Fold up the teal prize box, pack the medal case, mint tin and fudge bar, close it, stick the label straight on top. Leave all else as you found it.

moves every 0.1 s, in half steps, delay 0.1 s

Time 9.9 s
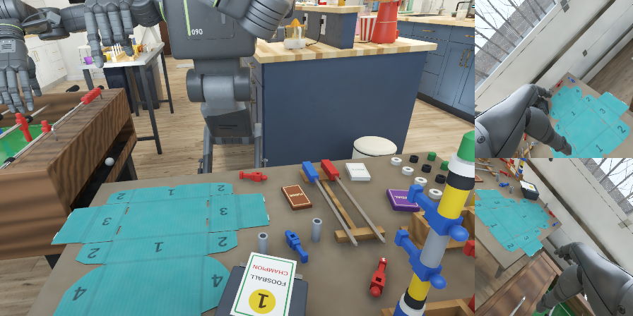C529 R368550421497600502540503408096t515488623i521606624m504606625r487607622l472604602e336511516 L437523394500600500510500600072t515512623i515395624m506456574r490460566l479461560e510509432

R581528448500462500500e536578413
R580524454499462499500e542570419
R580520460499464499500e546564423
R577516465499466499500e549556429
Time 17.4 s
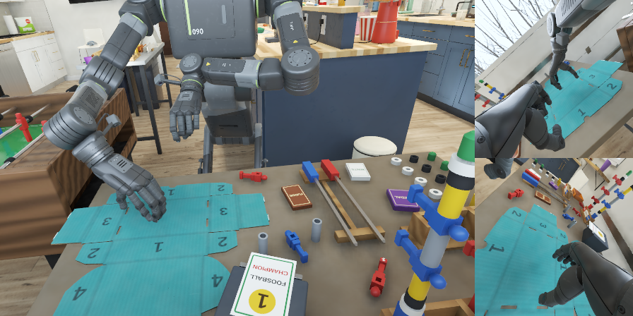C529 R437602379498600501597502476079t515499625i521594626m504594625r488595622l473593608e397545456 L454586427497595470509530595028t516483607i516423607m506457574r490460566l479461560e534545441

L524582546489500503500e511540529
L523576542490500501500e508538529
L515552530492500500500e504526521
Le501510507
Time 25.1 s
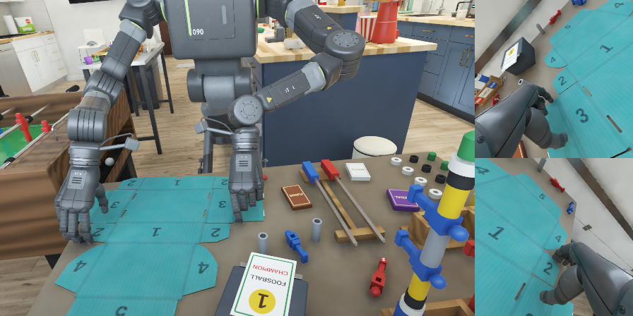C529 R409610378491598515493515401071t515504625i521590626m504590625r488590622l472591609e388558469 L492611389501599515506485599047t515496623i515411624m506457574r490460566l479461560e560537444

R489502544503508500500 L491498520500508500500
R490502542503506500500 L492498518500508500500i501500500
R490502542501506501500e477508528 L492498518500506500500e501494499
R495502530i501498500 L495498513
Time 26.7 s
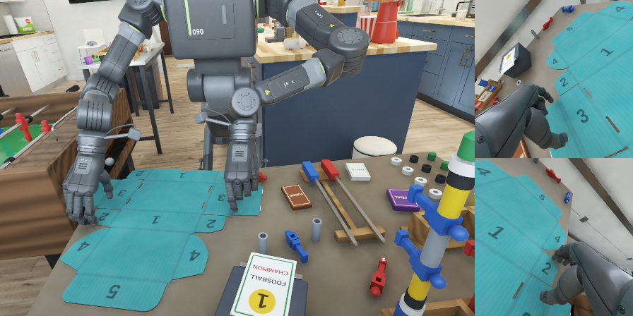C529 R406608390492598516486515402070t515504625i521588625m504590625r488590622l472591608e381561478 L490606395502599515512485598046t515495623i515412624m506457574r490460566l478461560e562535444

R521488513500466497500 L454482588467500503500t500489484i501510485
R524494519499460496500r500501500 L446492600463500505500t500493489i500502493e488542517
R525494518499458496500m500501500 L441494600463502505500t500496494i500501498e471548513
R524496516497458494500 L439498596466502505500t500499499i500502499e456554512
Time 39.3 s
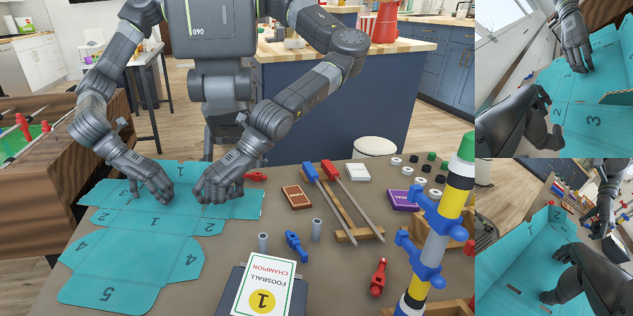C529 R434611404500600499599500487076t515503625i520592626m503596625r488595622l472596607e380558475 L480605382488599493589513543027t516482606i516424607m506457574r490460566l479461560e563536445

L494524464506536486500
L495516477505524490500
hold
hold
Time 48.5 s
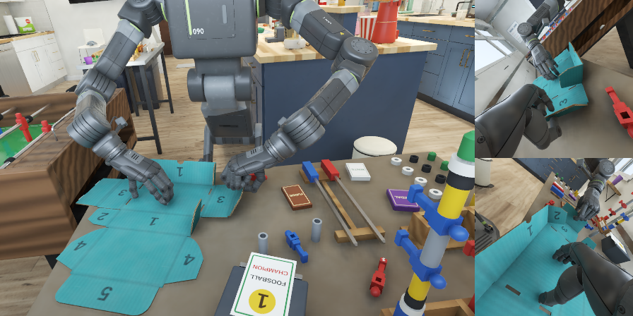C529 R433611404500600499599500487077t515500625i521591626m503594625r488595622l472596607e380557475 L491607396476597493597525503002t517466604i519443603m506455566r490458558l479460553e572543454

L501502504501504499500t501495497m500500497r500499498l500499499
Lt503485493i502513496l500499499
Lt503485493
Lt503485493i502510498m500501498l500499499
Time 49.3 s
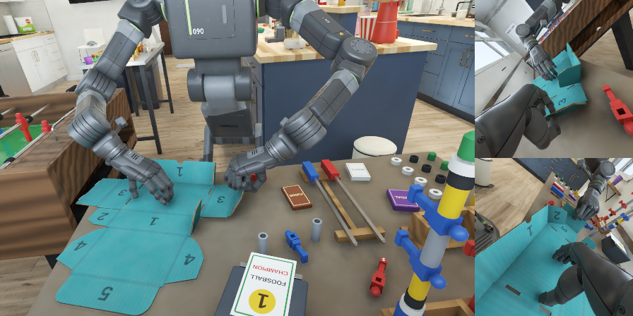C529 R433611404500600499599500487077t515500625i521591626m504594625r488595622l472596607e380557475 L492607396476597494597524500000t517464605i520449604m506453564r489457555l478458550e571543454

L491486503500498492500
L482468504502498479500
L472452505501498469500l500500501
L464452506501498469500e484438454
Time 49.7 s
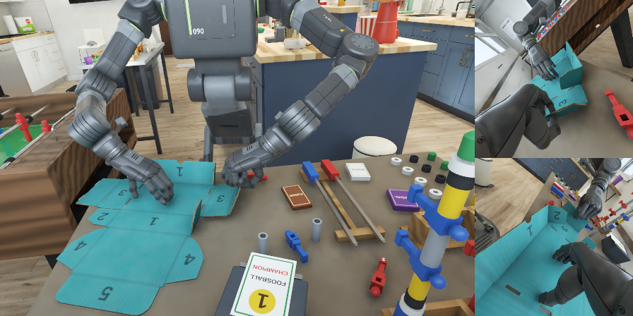C529 R433611404500600499599500487077t515500625i521591626m504594625r488595622l472596607e380557475 L490604397484599495599516501000t516464606i520449605m506453563r489457555l478458550e571540452

L459454509501498469500i502510492e473442454
L456460509501498469500l501500500e462448456
L450466509501498469500i502509492
L446472510501498469500
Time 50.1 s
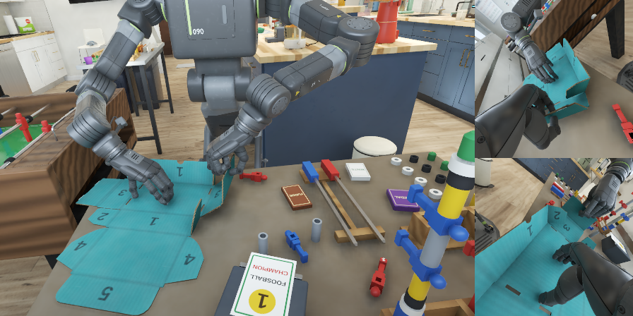C529 R433611404500600499599500487077t515500625i521591626m504594625r488595622l472596607e380558475 L484596398505600495600495502000t516465606i520450605m506453562r489457555l478458551e567529444

L443476510502498470500t504482488
L442482511502496470500i502508493
L440490510501496472500
L440496510501496472500
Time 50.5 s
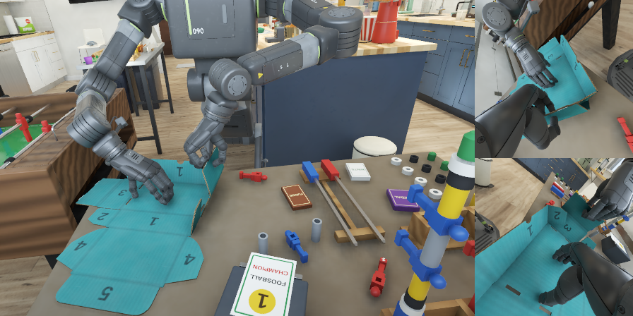C529 R433611404500600499599500487077t515500625i521591626m503594625r488595622l472596607e380557475 L474591400525597495597475503000t516465607i520451604m506453562r489456555l478458551e554523436

L470502506502498487500i502508494
L514506498503498509500
L553512489502498526500e576516522
L565518488503500533500
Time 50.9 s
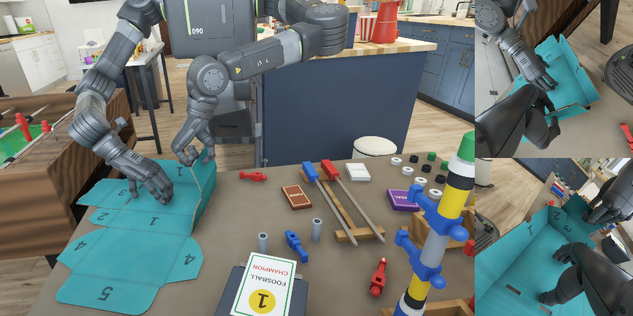C529 R433611404500600499599500487078t515501625i521592626m503595625r488595622l472596607e380557475 L471590401530595494596471503000t516465607i520451604m506454562r489456555l478458550e546521434

L564524489502500534500
L558526489502500534500t504482490i501507495m500501500
L541520491501500527500t502492496i501503498
L523512495t500501500i499500500m500500501
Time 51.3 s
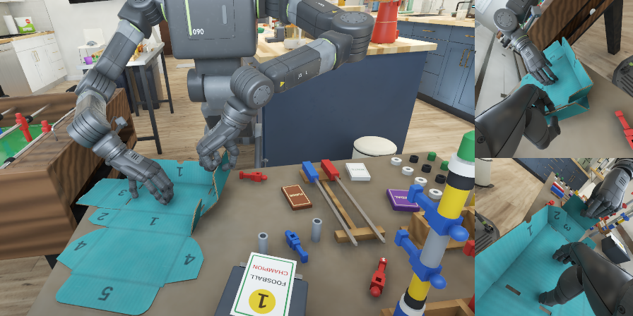C529 R433611404500600499599500487078t515500625i521592626m504594625r488595622l472596607e380558475 L482594399509599495600491502000t516464607i520450604m506454562r489457555l478458551e562526440

Lt500502500i499499500m500499500
Lt500502500i499498500
Lt500502500i500498500
Lt500504500i499495501m500501501r500500501
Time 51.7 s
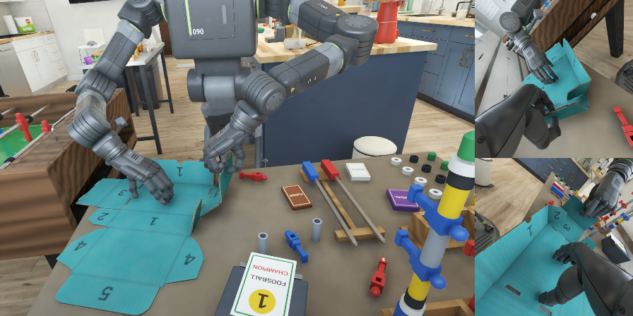C529 R433611404500600499599500487078t515500625i521592626m504594625r488595622l472596607e380558475 L483595398505600495600495502001t516467607i520449604m506453562r489457555l478458551e565528443

Lt501505500i499492502m500502505r500501502l500501501
Lt501503499i498492502m500504506r500502506l501502505
Lt501499499i499494502m500501505r501503505l501503505
Lm500502505r500501506l501501506
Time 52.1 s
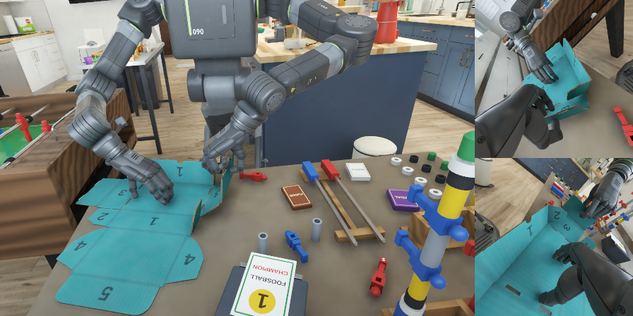C529 R433611404500600499599500487078t515500625i521592626m504594625r488595622l472596607e380558475 L483595398505600495600495502008t517471607i518440606m506456567r490459560l478460554e565528443

Li500498501r500501505
Lt501498500m500501504r500500505l500499503
Lm500500503l500500502
Lt501499499i499498500m500499503r500500503
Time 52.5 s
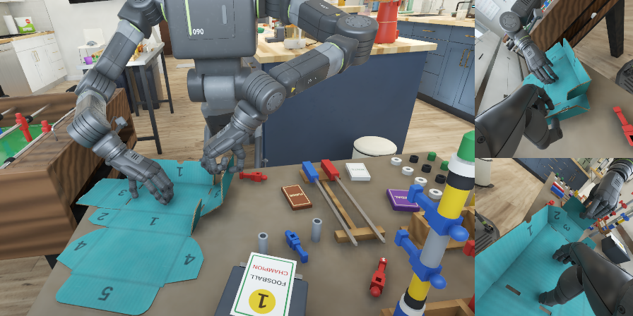C529 R433611404500600499599500487078t515500625i521592626m504594625r488595622l472596607e380558475 L483595398505600495600495502007t517470607i518438607m506457572r490460565l478460559e566528443

L494490500t501501499i499497500m500499503
L489476500t501500499i500499500m500499502
R496508507m500500501 L483462500t500504499i500497500m500499500
R496488507t500498500i500504500m500501501r500501500 L483460502t500502500i500499500m500500499r500500499
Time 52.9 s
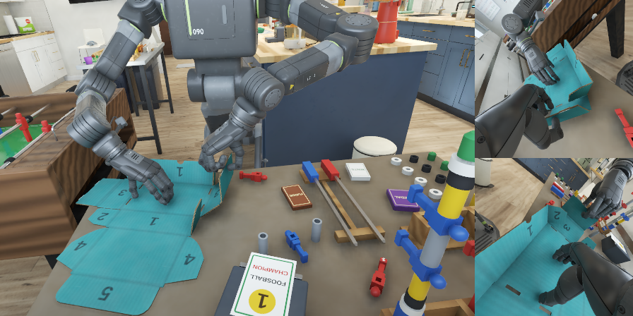C529 R433611404500600499599500487078t515500625i521592626m503594625r488595622l472596607e380558475 L482593398505600495600495502009t518470606i518435608m506456575r490460567l478461560e565527442

R483466500t500497500i501504500m501502501r500502500l500501499 L494460500504496502500t499507501i499494500
R465444486m501501500 L513458499508490503500t499509502i499492500
R448430477i500501500 L527456497513486505500
R441430473 L531458498513486505500t499503499e524478508
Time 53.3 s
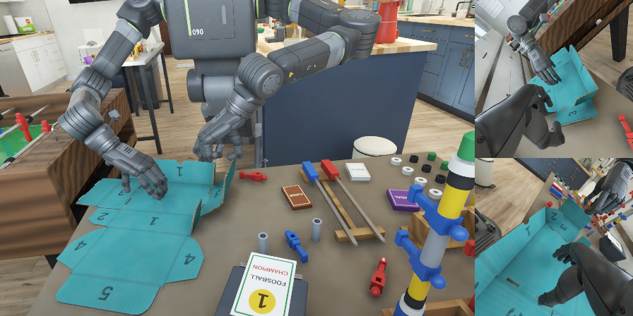C529 R429605403498600500599502487084t515497625i521596626m504596625r488597622l473594607e377556474 L482585398504600498600496506022t517479607i517428608m506456574r490460566l478461560e566524442

R455448479 L531458495514486506500
R476474489 L531460495513486505500
L523472498510490505500
L511484500
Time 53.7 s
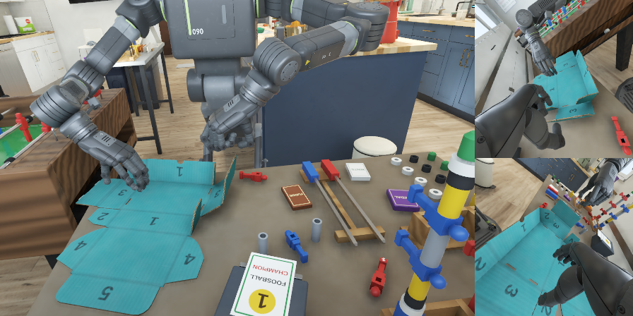C529 R421597399498600500599502487084t515497625i521596626m504596625r488597622l473594607e374550472 L488577397500600507599499515024t516480606i517426608m506456574r490460566l478461560e571521443

hold
hold
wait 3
L501498504
R499500501
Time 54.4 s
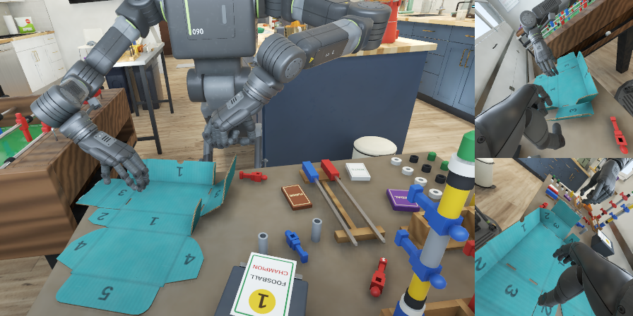C529 R421597399498600500599502487084t515497625i521596626m504596625r488597622l473594607e374550472 L489576397499600508599499516024t516480606i517426608m506456574r490460566l478461560e572520444

hold
hold
hold
L475518480497510497500t500502500i500498500
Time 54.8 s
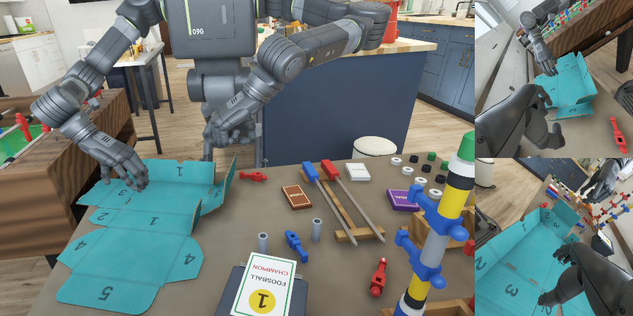C529 R421597399498600500599502487084t515497625i521596626m504596625r488597622l473594607e374550472 L489576397499600508599499516024t516480606i517426608m506456574r490460566l478461560e572520444

L449540458493522496500
L429554443493530496500
L428554441492530494500
L434552444492528494500
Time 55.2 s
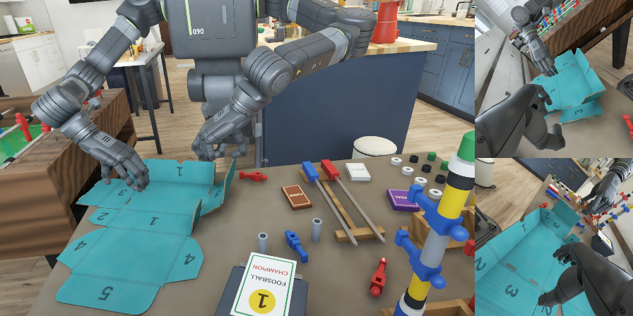C529 R421597399498600500599502487084t515497625i521596626m504596625r488597622l473594607e374550472 L481583390502600506600498504027t516482606i517424608m506456574r490460566l478461560e559524438

L439554450490526495500
L459560465493520498500
L478564480496512498500
L497568491496504498500
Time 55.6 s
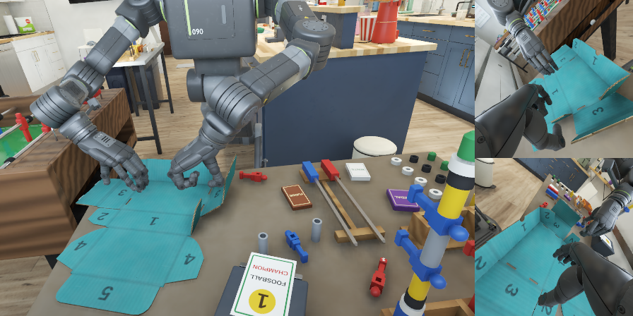C529 R421597399498600500599502487084t515497625i521596626m504596625r488597622l473594607e374550472 L469594380505600501599495487027t516482606i517424608m506456574r490460566l478461560e535529434

L503568497
L506570500
L506566500
L516544499500500500500
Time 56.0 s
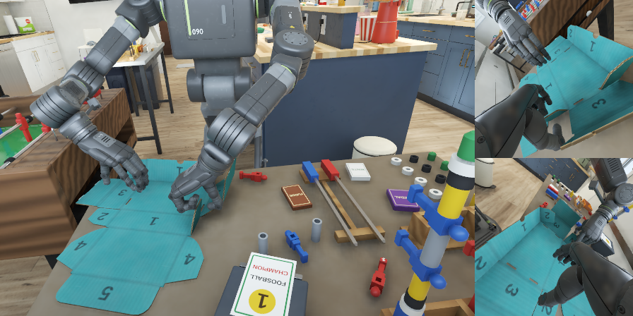C529 R421597399498600500599502487084t515497625i521596626m504596625r488597622l473594607e374550472 L469607379506600499599494485027t516482606i517424608m506456574r490460566l478461560e525535436

L526518498
L536498494
L538498497
L538498497
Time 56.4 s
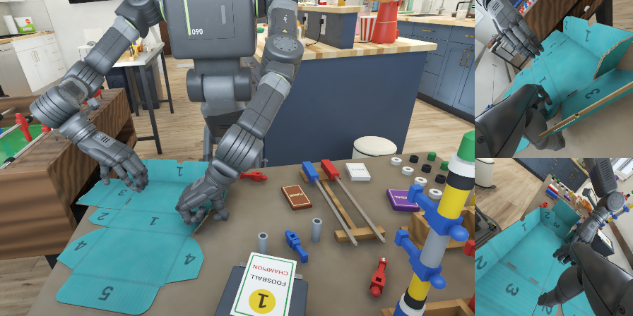C529 R421597399498600500599502487084t515497625i521596626m504596625r488597622l473594607e374550472 L472613378506600499599494485027t516482606i517424608m506456574r490460566l478461560e522537437

L535498497
L535496497
L533494497
L514474500i499500500e531486492
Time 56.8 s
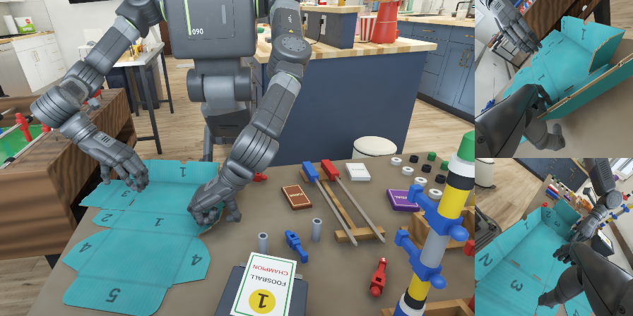C529 R421597399498600500599502487084t515497625i521596626m504596625r488597622l473594607e374550472 L479613377506600499599494485027t516482606i517424608m506456574r490460566l478461560e526537437

L494452503
L486434505
L490430507
L493428504
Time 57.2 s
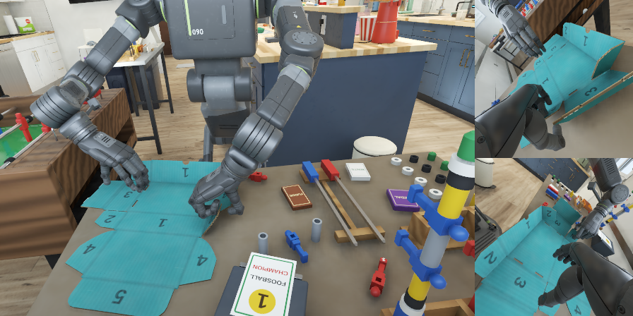C529 R421597399498600500599502487084t515497625i521596626m504596625r488597622l473594607e374550472 L480606377506600499599494485027t516482606i516424608m506456574r490460566l478461560e533533436

L494434505
L497454503
hold
hold
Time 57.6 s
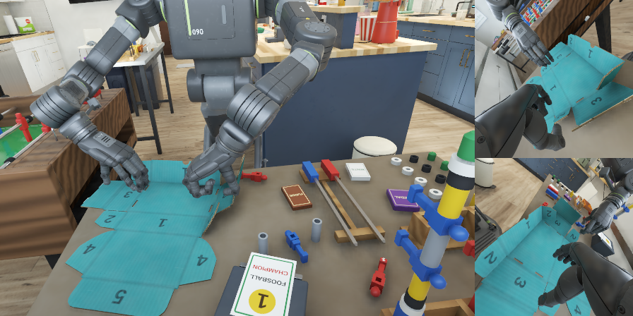C529 R421597399498600500599502487084t515497625i521596626m504596625r488597622l473594607e374550472 L478594377506600499599494485027t516482606i516424608m506456574r490460566l478461560e539529434

hold
hold
R527514508t500501500i500499500m500499500 L501500499501494513500
R552530511500502500500t500506501i500497501m500498500r500499500l500502499 L504502493502488526500
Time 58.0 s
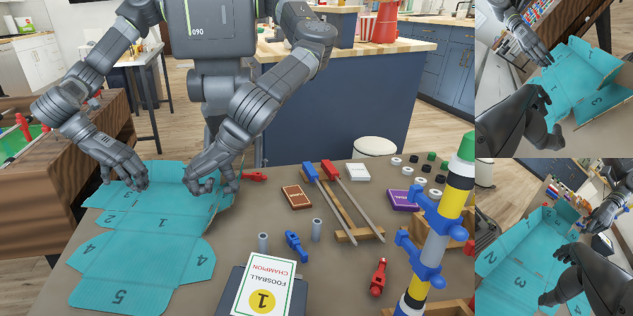C529 R421597399498600500599502487084t515497625i521596626m504596625r488597622l473594607e374550472 L478594377506600499599494485027t516482606i516424608m506456574r490460566l478461560e539529434

R569542515t500499500i501500500m500499500 L509504489502484534500
R568542510500504500500t500505500i500497500m500498500r500498500 L506504489502486534500
R556542510t500498499i500501499m500499500 L506504489501486533500
R541540508t500502500i500499500m500498500l499503499 L503508492502486531500
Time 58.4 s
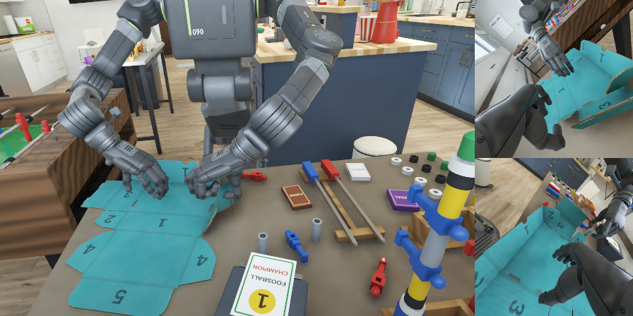C529 R434605401498600501599502485078t515501625i521594626m504594625r488595622l473593608e379555472 L478595375485599500599515495027t516482606i516424608m506456574r490460566l478461560e542534437

R520538506t500498499i500501500m500501500e514510500 L503520494501488524500
R510534505m500501500e510506502 L497532497501492516500
R500522503m500501500 L494544500
L489546503500500503500
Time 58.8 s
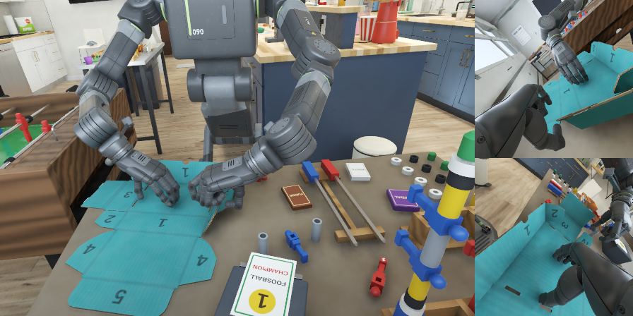C529 R438611402499600500599501485079t515500624i521594626m505593624r488595622l472596607e383557472 L478600373470595500595530502027t516482606i516424608m506456574r490460566l478461560e542539439

L472526505
L450496509e484498498
Rm499502502 L435484510e489494497
Rm499503502 L430490511500500497500e475494496
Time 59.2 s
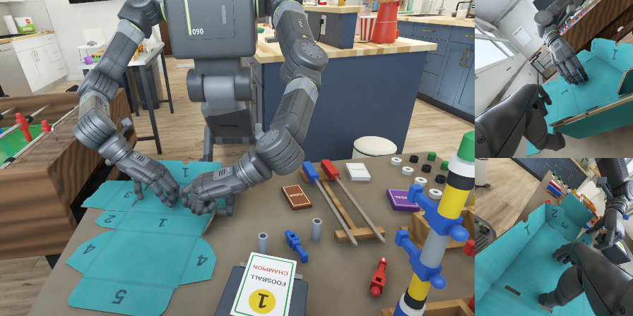C529 R438612402500600500599500485079t515499624i521595626m505593624r488595622l472596607e383557472 L471603374470595500595530502027t516482606i516424608m506456574r490460566l478461560e535541439

Rm498503502 L432510512500500492500e455498496
R497512503m498504502 L437522510499500484500e439494497
L447538508499500484500
Ri500499500l500499500 L460544505499500490500
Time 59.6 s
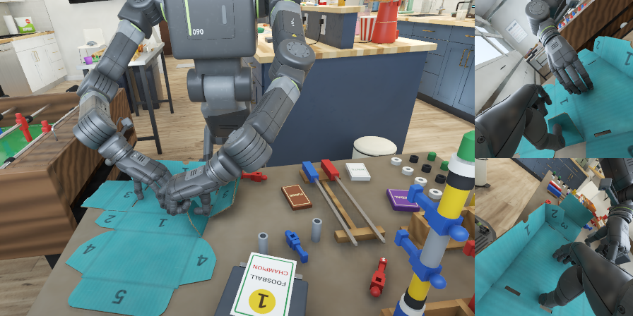C529 R438611402500600500599499485079t515499624i521594626m505593625r488595622l472596607e383557472 L459606376476597500597524502027t516482606i516424608m506456574r490460566l478461560e527540438

R497502503t500498501i500502500m498508502r500503500l500502499 L483528502
R497486503m498509502 L508490500500500503500
R496466498t500498500m498509501r500502500l500502499 L533458494500498506500
R482440490 L553442494t499501501
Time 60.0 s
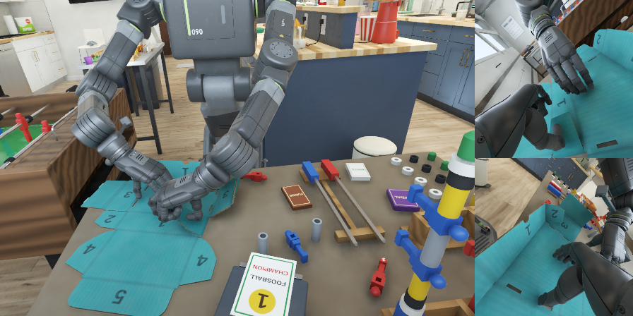C529 R437610402500600500599501485086t515497625i521596626m503600627r488597622l472597606e382557472 L456609376478598500598522501027t516482606i516424608m506456574r490460566l478461560e518540439

R461416479m501497499 L562436496499500499500
R446408474m501495499 L566432503499502490500
R446412474m501496499 L563430514500500483500t501500500e589456493
R465442483 L556428535502500482500e596450497
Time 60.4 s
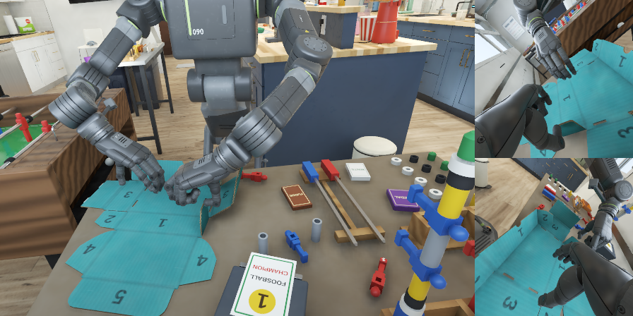C529 R430595398498600500599502485085t515497624i521596626m503598626r488597622l472597606e378552470 L468597376481598499598519502028t515483607i516424608m506456574r490460566l478461560e537538438

R485472493 L547430555500500483500e598448504
L541432569502500484500
L536434567500500486500
L526454547502500490500
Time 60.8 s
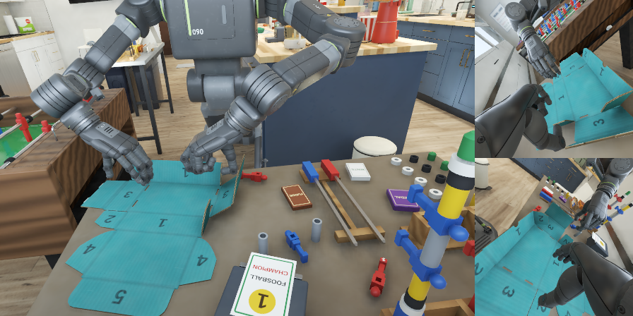C529 R426590396498600501599502485085t515497624i521596626m504597625r488597622l472597606e376548468 L478584385492600499600508502028t516483607i516424608m506456574r490460566l478461560e556528438

hold
hold
hold
L499498501
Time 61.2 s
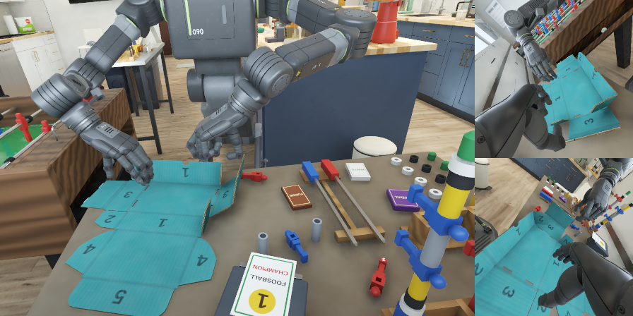C529 R426590396498600501599502485085t515497624i521596626m504597625r488597622l472597606e377548468 L480580389496600500600504502028t516483607i516424608m506456574r490460566l478461560e562524440

hold
hold
L500496503
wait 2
Lt500500501i500499502m500500501
Lt501504508i500493510m499499512
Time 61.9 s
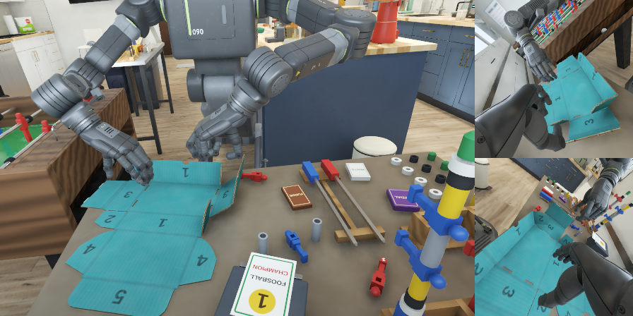C529 R426590396498600501599502485085t515497624i521596626m504597625r488597622l472597606e377548468 L480580390496600500600504502028t516483607i516424608m506456574r490460566l478461560e562524440

Lt502514515i501482516m498487534
Lt498523514i505476513m499456546
Lt498523507i507481505m501443536
R500498503 Lt499514502i506491501m502453516
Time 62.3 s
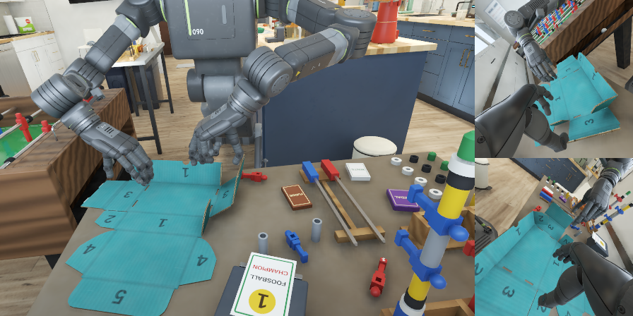C529 R426590396498600501599502485085t515497624i521596626m504597625r488597622l472597606e377548468 L480580390496600500600504502071t516501623i519400625m504430619r490460566l478461560e562524440

Lm501476502
Lt499503500i502499500m500491499
hold
hold
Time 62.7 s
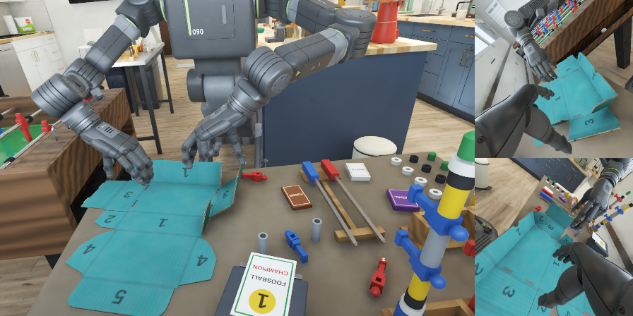C529 R426590396498600501599502485085t515497624i521596626m504597625r488597622l472597606e376548468 L480580390496600500600504502096t516512623i524395624m506394625r490460566l478461560e562524440

Ri500501500m500499500
Rt500498500i498503500m500486498r500492500l500498501
Rt500495500i496506499m501460483r500466492l501485504
Rt500493499i495507498m502454464r502447469l506453495
Rt500494499m502465454r502456451l508444469
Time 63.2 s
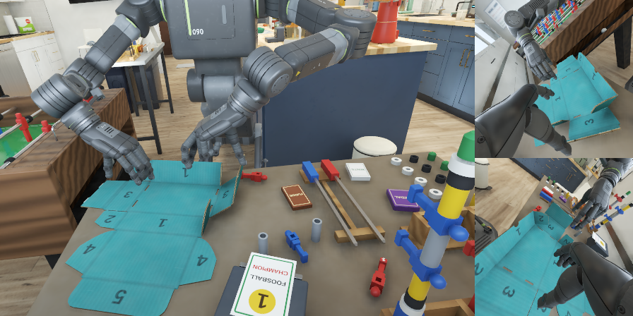C529 R426590396498600501599502485077t515493624i518601625m504567615r487573618l473587609e376548468 L480580390496600500600504502096t515512623i524394624m506394625r490460566l478461560e562524440

Rt500496499i498503499r502479458l505463452
Rl502489463
Rm500499496l500501482
Rr500500498l501500496
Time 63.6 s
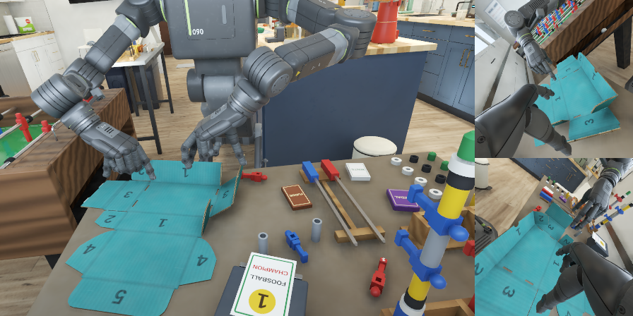C529 R426590396498600501599502485072t515488623i516606624m506543576r490540570l479539564e376548468 L480580390496600500600504502096t515512623i524394624m506394625r490460566l478461560e562524440

Rr500500498l500500498
Rl500500499
Rt500502501i499492502r500500497 L496498504500502500500t500496501i500505501m500503500
R494504497499502499500t500507502i499486502 L470494526497510497500t500490501i500508501m500508500
R486512494499504499500t500512501i500484497 L439492552493518493500t500494502i500504501m500502500
R480518491500506497500t500513501i500488494 L420498564492522491500t500486503i499507501m500506501r500500498l501500499
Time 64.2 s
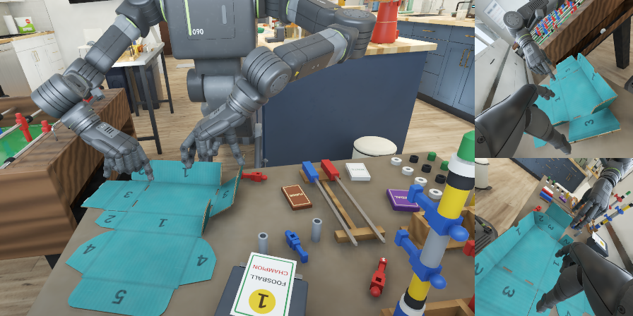C529 R426590396498600501599502485065t515490624i515598625m506543575r490540567l479539560e376548468 L478580391496600500600504500096t515509624i524400625m506397625r490460566l478461560e561524439

R479516490501506499500i500490486 L423512559493520490500t500499500i500501500m500502500r500500499l501500500e452496482
R482516490501506499500i501490486 L434536541496516493500t500495501i500505501m500506500r500500499l500500499e447508484
R482516490499504499500t500502497i500497493 L446558524497510497500t500507498i500497499m500500499r500500501l500500501e447524490
R482518490499504499500t500506491i501497495 L456584509t500504499m500499500e449542499
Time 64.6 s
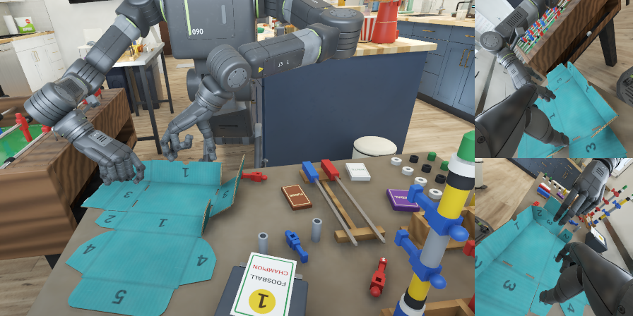C529 R422594394500600501598501481043t515503625i515580612m506543575r490540566l479539560e377548468 L464582401502600495599498487083t515501626i524404626m506402625r490460565l479461559e553523436

R482516490499506499500t501511483 L462594503i500497499
R482516490500506497500t501510484 L469596499
R480516491500506497500t500505496i500498499m500500499l500500499 L476586498
R482516490t499506503i501492498m500500497r500500498l500501498 L486568500
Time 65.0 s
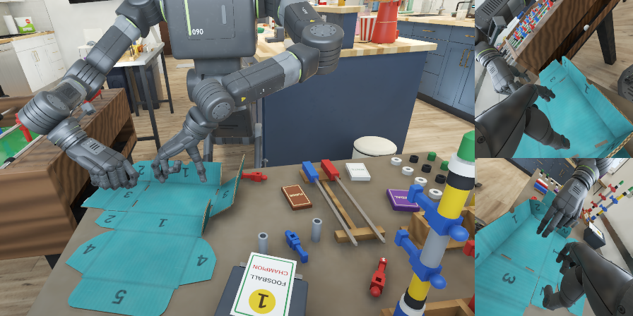C529 R419598391501600501597499477030t516515610i516577607m506543575r490540566l479539560e377549468 L456600402502600495599497485088t515505625i524402625m506401625r490460566l479461560e543532436

R482516490500506500500t500502498i500500501m501500500r501500500l500501500 L494548500
R483516488501506499500t500504496i500498500m500500499r500500499l501500500 L500536500
R482516490500506497500t500499495i499504501m500500501r500500501 L504532502
R483516491500504497500t500498498 L503520503499502499500
